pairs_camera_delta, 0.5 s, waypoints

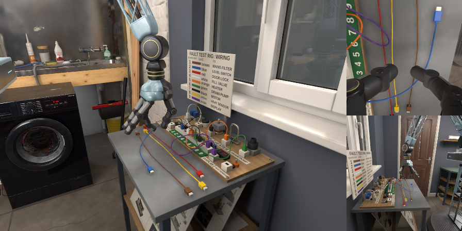R -56 34 800, 2 94 35, -89 17 -41, 19, tips 0 -22 176, 30 125 157, 0 20 178, -30 118 162. Base. Camera 447, -2 -93 -36

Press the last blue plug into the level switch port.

position x=-47 y=+80 z=-55 rotation rx=+0.3 ry=+0.2 rz=+0.3 grip=+1 thumb thumb_x=+0 thumb_y=+0 thumb_z=+0 index index_x=+0 index_y=+1 index_z=+0 middle middle_x=+0 middle_y=+0 middle_z=+0 ring ring_x=+0 ring_y=+3 ring_z=-3 | base forward=+0 left=+0 turn_left=+0.0
